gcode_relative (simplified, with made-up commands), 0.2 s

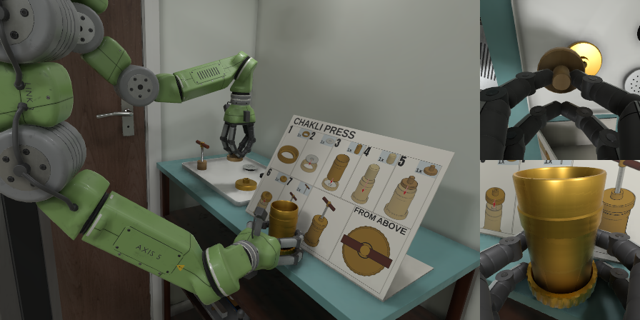R 462 -34 30, 70 69 -18, 70 -71 0, 52, tips 18 -32 146, 18 36 146, -18 42 146, -18 -39 146. L 428 314 130, 0 1 -100, 95 31 1, 13, tips 19 15 146, 18 -13 147, -18 -4 146, -18 7 146. Base. Camera 219 -665 411, 21 93 -29, 98 -20 5

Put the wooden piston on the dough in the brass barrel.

T1 G91 G1 X0.0 Y0.0 Z0.0 A0.0 B0.0 C0.0 S36.9
T2 G91 G1 X6.9 Y-44.3 Z12.2 A-0.2 B0.2 C9.7 S0.3
T2 M100 (thumb) 0.0 -1.2 -0.9
